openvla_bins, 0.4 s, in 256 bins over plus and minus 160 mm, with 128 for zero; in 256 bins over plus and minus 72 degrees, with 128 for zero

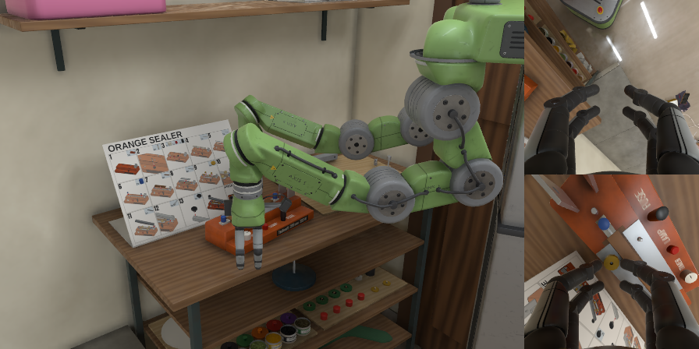R -31 54 1494, 1 92 39, 13 38 -92, 24, tips 18 -20 147, 18 20 147, -18 20 147, -18 -20 147. L -28 178 1068, 1 92 38, 4 38 -92, 35, tips 18 25 147, 18 -25 147, -18 -25 147, -18 25 147. Base. Camera 716, -1 -92 -38

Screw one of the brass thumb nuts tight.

134 131 121 127 44 93 49 128 128 128 128 128 128 128 128 128 128 128 128 128 128 128 128 128 128 71 128 128 128 128 128 128 128 128 128 128 128 128 128 128 128
